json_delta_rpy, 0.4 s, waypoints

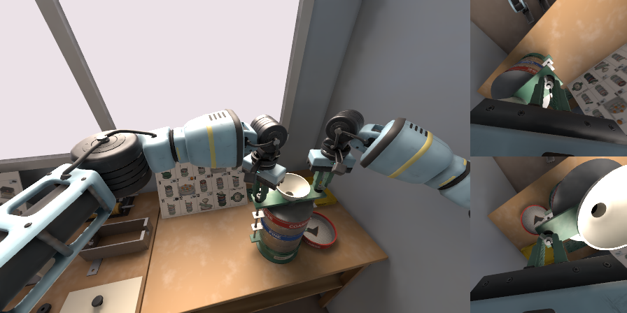R 495 -273 312, 1 0 -100, 8 100 0, 16. L 451 -72 311, -1 0 -100, 68 74 0, 16. Base. Camera 104 1 697, 82 1 -57, 1 -100 0

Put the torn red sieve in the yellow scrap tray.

{"right": {"position": {"x": 0.0, "y": -0.1, "z": 0.0}, "grip": 0.41}, "left": {"position": {"x": 0.0, "y": 0.1, "z": 0.3}, "rotation": {"roll": 0.0, "pitch": 0.0, "yaw": -0.1}, "grip": 0.40}, "base": {"forward": -0.1, "left": 0.1, "turn_left": 0.0}}
